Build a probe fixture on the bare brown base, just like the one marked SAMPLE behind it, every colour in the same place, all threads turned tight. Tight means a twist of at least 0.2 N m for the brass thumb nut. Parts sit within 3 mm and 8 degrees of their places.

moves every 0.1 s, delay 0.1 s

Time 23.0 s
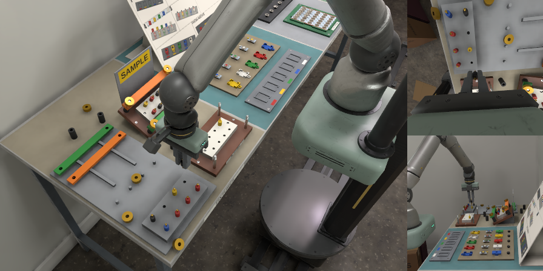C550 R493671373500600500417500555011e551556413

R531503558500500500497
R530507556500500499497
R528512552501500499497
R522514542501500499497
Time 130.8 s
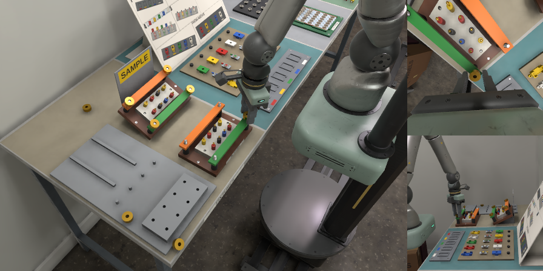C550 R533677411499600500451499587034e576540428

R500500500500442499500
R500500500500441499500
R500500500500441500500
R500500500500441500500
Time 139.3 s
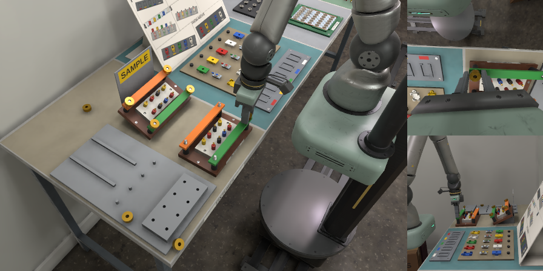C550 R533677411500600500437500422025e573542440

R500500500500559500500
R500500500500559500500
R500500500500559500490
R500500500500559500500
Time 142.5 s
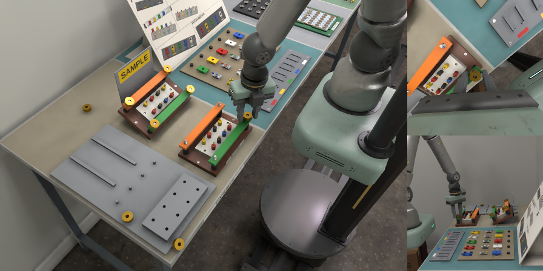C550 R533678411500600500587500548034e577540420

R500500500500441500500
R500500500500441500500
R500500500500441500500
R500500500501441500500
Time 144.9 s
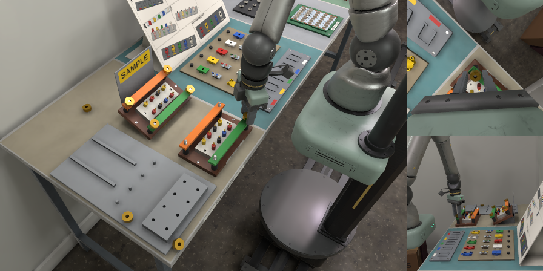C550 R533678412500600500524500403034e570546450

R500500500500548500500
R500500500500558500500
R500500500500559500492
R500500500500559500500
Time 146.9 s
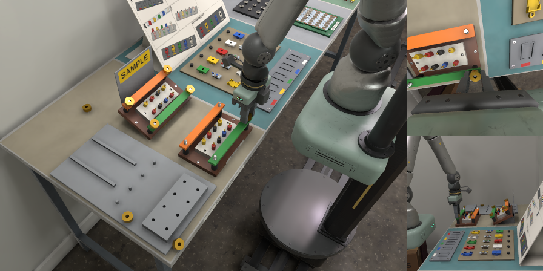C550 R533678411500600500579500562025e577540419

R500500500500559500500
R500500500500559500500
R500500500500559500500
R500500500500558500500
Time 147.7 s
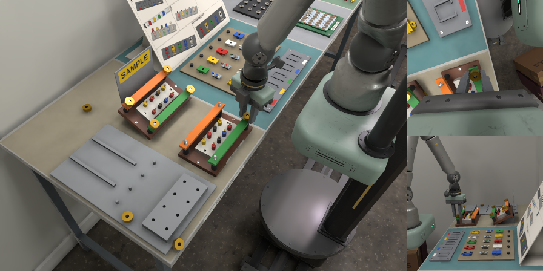C550 R533678411500600500565500424025e578541412

R500500500500500500500
R500500500500496500510
R500500500500476500500
R500500500500454500500
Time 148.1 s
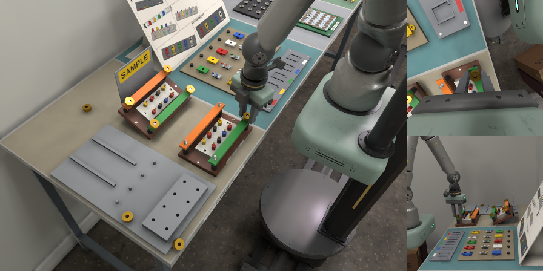C550 R533678411500600500570500428035e578541413

R500500500500445500500
R500500500500443500500
R500500500500443500500
R500500500500443500500
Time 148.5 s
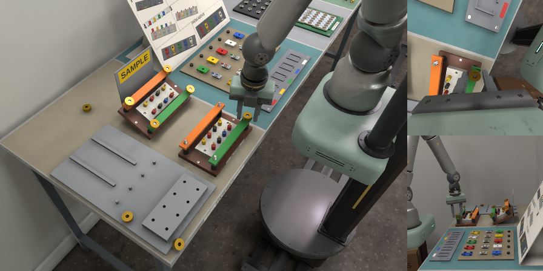C550 R533678411500600500600500503035e577540417

R500500500500443500500
R500500500500443500500
R500500500500443500500
R500500500500443500500
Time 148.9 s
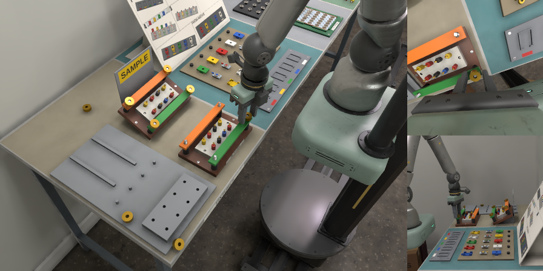C550 R533678411500600500562500578035e576540422

R500500500500443499500
R500501500500442499500
R500501500500443500500
R500500500500443500500
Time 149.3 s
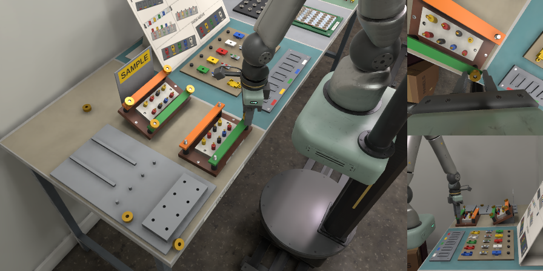C550 R533678411500600500491500600035e575540425

R500499500500443500500
R500500500500443500500
R500500500500443500500
R500500500500443500500
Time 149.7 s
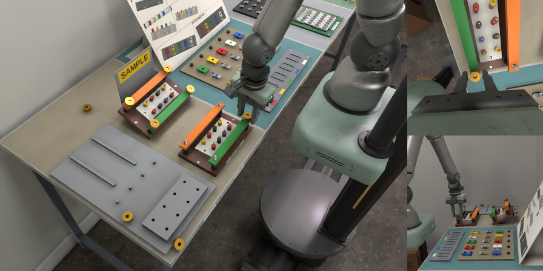C550 R533678411500600500412500548035e574541432

R500500501500443500500
R500500500500443500500
R500500500500443500500
R500500500500447500500
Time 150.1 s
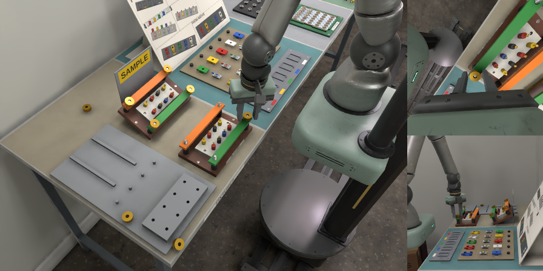C550 R533678411500600500407500464035e572542438

R500500500500467500500
R500500500500489500500
hold
R500500500500500500500
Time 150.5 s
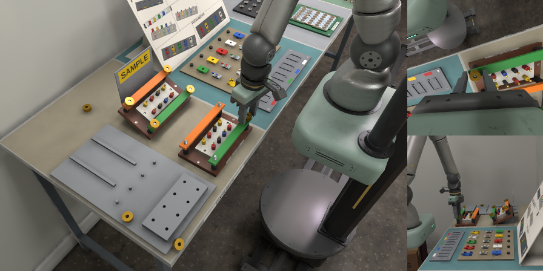C550 R533678411500600500428500430035e572543440

hold
R500500500500504500465
R500500500500525500500
R500500500500547500500
R500500500500557500500
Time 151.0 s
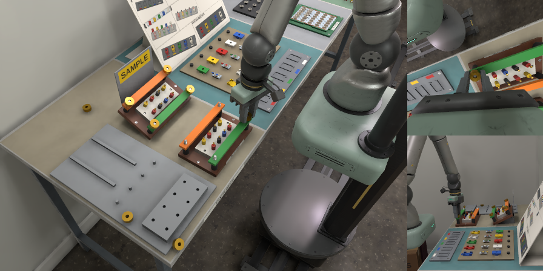C550 R533678411500600500413500451024e572542437

R500500500500558500500
R500500500500558500500
R500500500500558500500
R500500500500558500500
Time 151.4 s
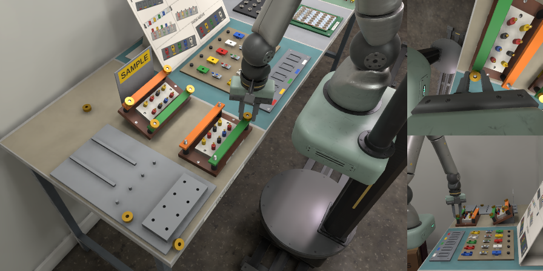C550 R533678411500600500403500526024e574541433

R500500500500558500500
R500500500500558500500
R500500500500559500500
R500500500500559500500
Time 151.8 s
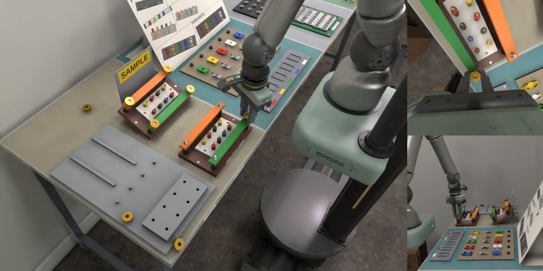C550 R533678411500600500469500595024e575540426

R500500500500558500500
R500500500500558500500
R500500500500558500500
R500500500500559500500
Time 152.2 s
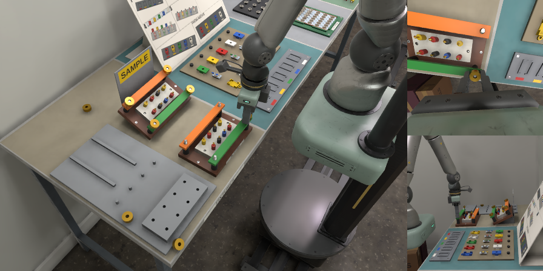C550 R533678411500600500544500590024e576540423

R500500500500558500500
R500501500500559500500
R500501500500557500500
R500500500500542500500
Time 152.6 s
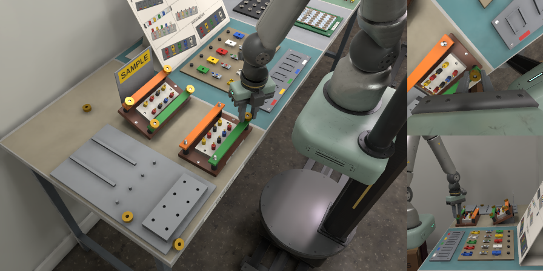C550 R533678411500600500599500511024e577540417

R500500500500527500500
R500500500500498500500
hold
hold
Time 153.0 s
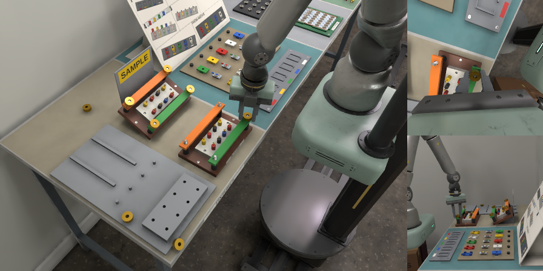C550 R533678411500600500600500490025e577540416

hold
hold
R500500500500524500500
R500500500500549500500
R500500500500559500500
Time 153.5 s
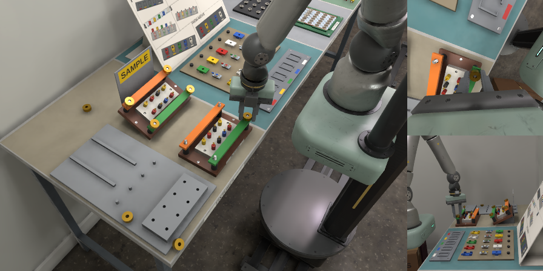C550 R533678411500600500594500467026e577541414

R500500500500555500500
R500500500500534500500
R500500500500512500500
hold
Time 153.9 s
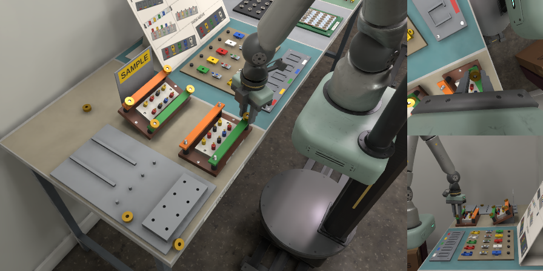C550 R533678411500600500557500418025e578541411

R500500500500501500500
R500500500500501500516
hold
R500498500
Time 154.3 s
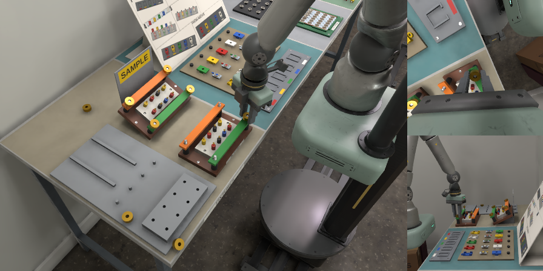C550 R533678411500600500556500417038e578541411

R500491500
R498485498500498500500
R489486490500491500500
R478490479500482500500
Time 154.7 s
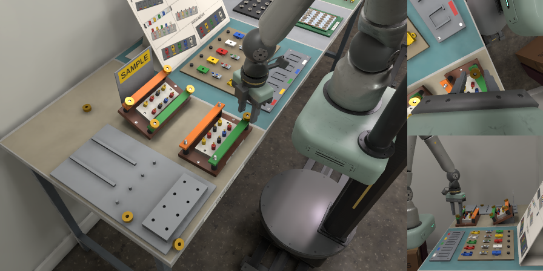C550 R532674410500600500558500419040e582539412

R466494468500473500500
R458497460500466500500
R452500455500461500500
R450501452500459500500
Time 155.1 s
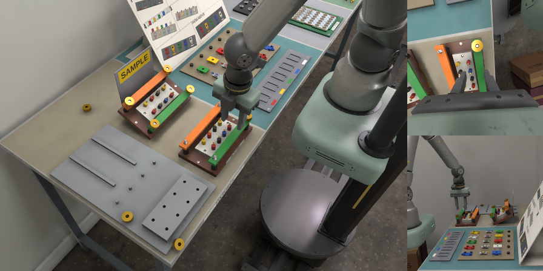C550 R519671398500600500584500445040e575543408

R450502451500459500500
R450502452500460500500
R450503452500459501500
R450505453499459501500
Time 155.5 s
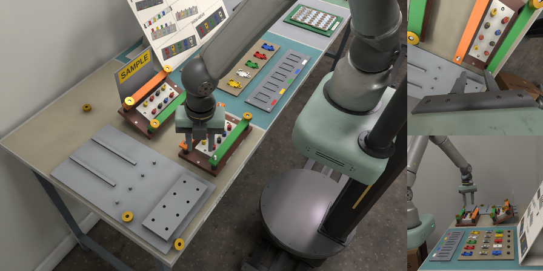C550 R494672374501600501599499512040e556556398

R450506453499460500500
R449506453500460500500
R451507453500461501500
R455509457499463501500
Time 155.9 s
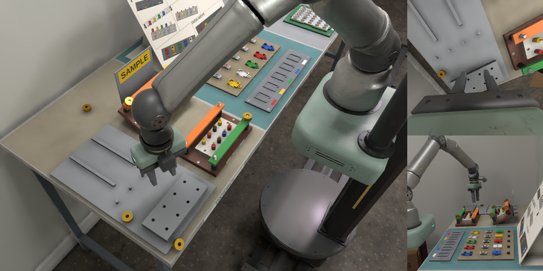C550 R475674356501600501579499562040e544570393

R463510466499470500500
R473511475500478500500
R485514486500488501500
R495516494
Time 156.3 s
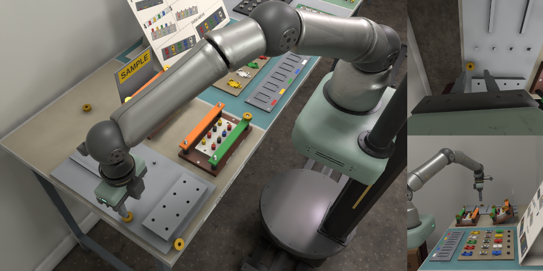C550 R458679340501600501541499591040e531596385

R499510499
R500504500
hold
R500500500
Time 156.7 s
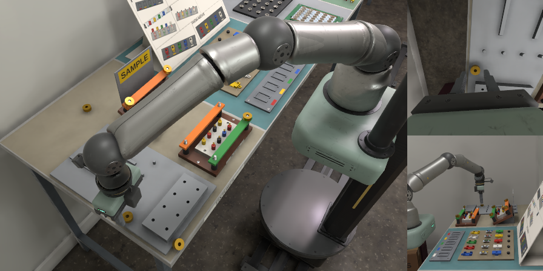C550 R458683339500600500540500592040e531597385

hold
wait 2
R501500501
hold
hold
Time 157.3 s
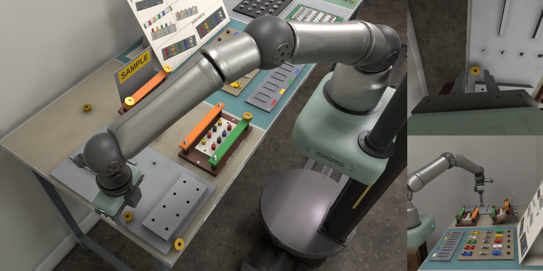C550 R458683339500600500540500592040e531597385

hold
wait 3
R499506500
R498512500
R499515500
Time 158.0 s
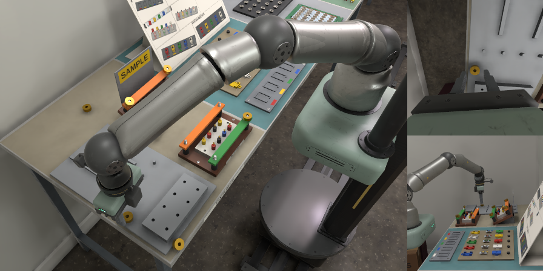C550 R458685339500600500540500592040e530598385

R499513500
R500508500
hold
hold
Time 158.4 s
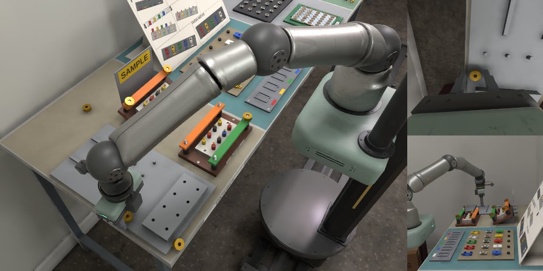C550 R457689339500600500540500592040e530600385

R500500500
R500500500500500500481
R500500500
hold
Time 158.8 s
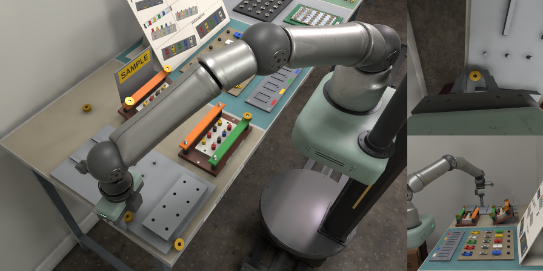C550 R457689339500600500540500592024e530600385

R500500500500500500495
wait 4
R502491502500497500500
R505482507500492500500
R512477519500480500500
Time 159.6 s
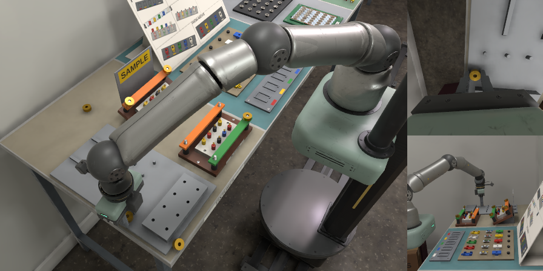C550 R458687340500600500537500593024e531596386

R519478531500468500500
R526479540500459500500
R530482545500453499500
R531486547501450499500
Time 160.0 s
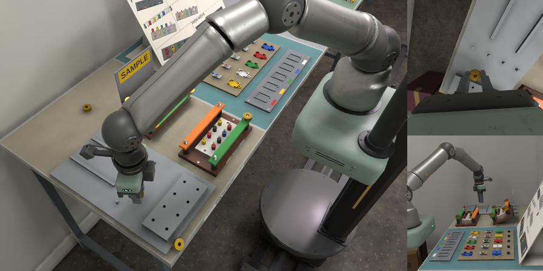C550 R465678352499600500495500600024e534580396

R531489547501450499500
R532490546500450499500
R531491547500450499500
R531492547501450500500
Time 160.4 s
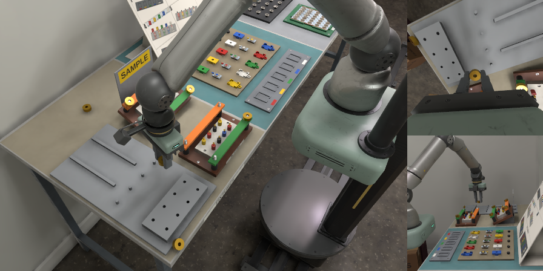C550 R481672375500600499422500562024e544561420

R531493547501450500500
R531494547500450499500
R531495547500450499500
R531496546500450500500
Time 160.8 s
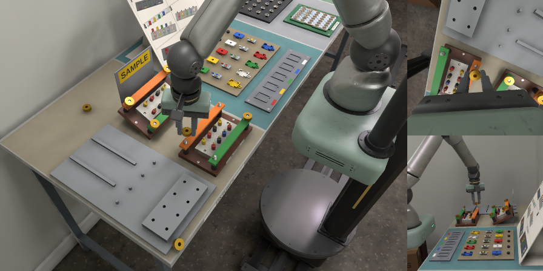C550 R494670396500600499400500491024e554552437

R531497546501450500500
R529498545501452499500
R527499542500455499500
R522502534500463499500
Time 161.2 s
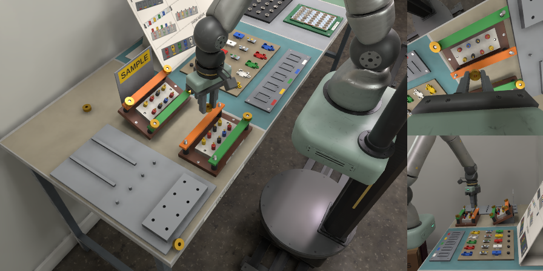C550 R506668413500600500426500432024e563548447

R516504524500474500500
R508511512500486500500
R503515504
R500511500
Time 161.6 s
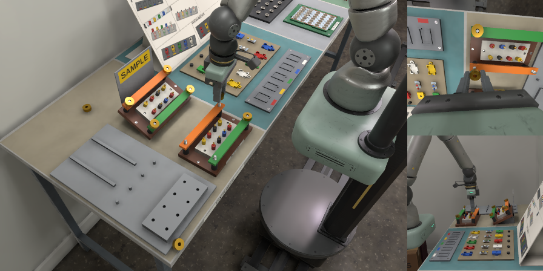C550 R513671424500600499459499409024e569547455

R500504500
R500500500500500500500
hold
hold
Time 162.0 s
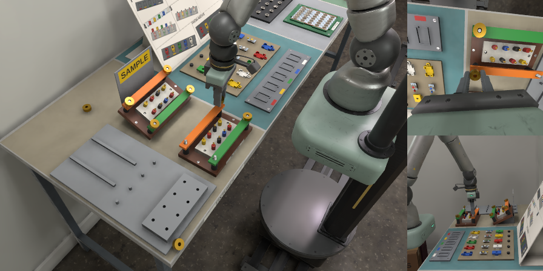C550 R514674424500600500460500408024e567549456

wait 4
R500501500
R500503500
R500504500
R500504500
R500503500
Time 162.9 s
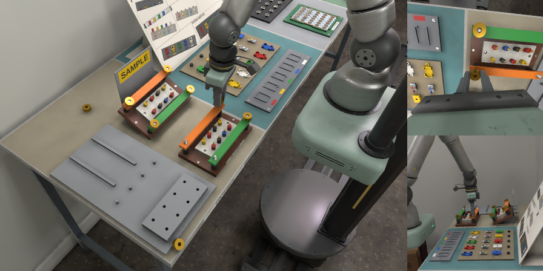C550 R514675424500600499460500408024e566549456

R500504500
R500504500
R500503500
hold
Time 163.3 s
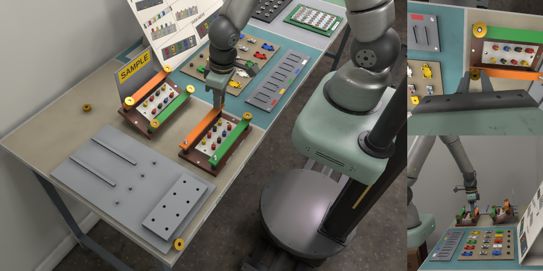C550 R513676424500600500460500408024e565550456

hold
R500502500500524500500
R500502501500547500500
R500502500500555500500
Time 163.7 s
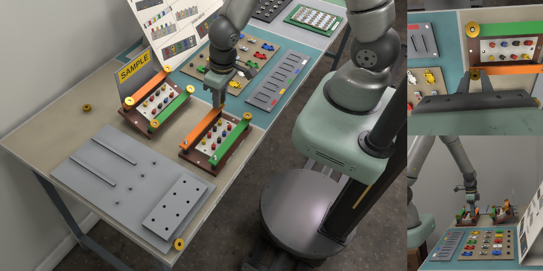C550 R514676424500600499432500427024e565549452

R500501500500555500500
R500501500500556500500
R500501500500556500500
R500501500500555500500
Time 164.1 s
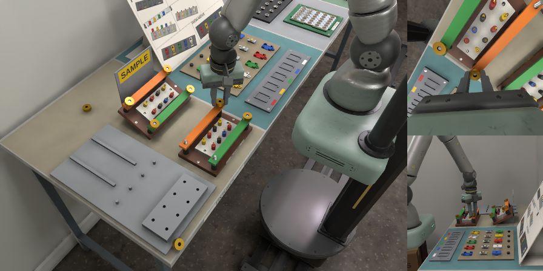C550 R514676424500600499400500492024e566547446

R500501500500555500500
R500501500500556500500
R500501500500556500500
R499501500500555500500
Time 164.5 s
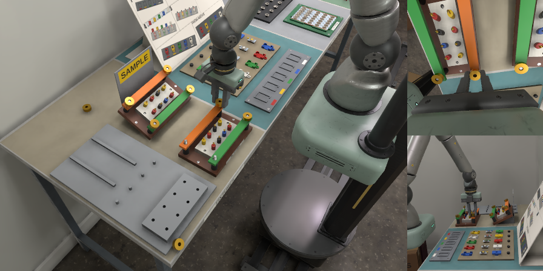C550 R514676424500600500435500576024e566545437

R499501500500555500500
R499501500500555500500
R499501500500555500500
R499501500500555500500
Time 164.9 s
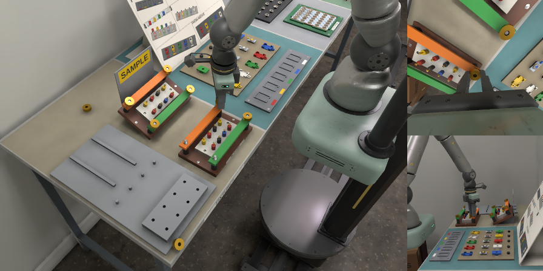C550 R514676424500600500512500599024e567544430

R499501500500555500500
R499501500500555500500
R499501501500556500500
R499501501500556500500
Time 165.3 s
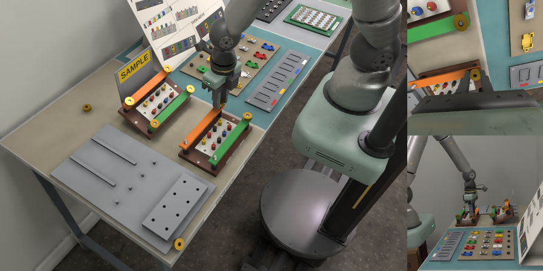C550 R514676424500600500575500566024e567544426

R499501501501555500500
R499501501501555500500
R499501501500555500500
R499501501500555500500
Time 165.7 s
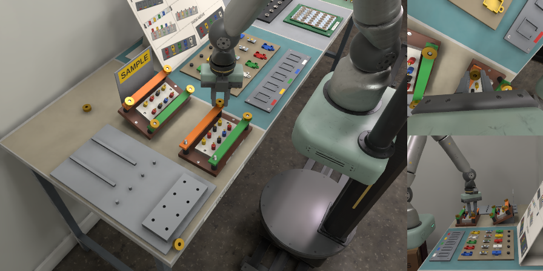C550 R514677424500600500598500479024e567545418

R500501501500555500500
R500501501500555500500
R500501501501551500500
R500501501501532500500
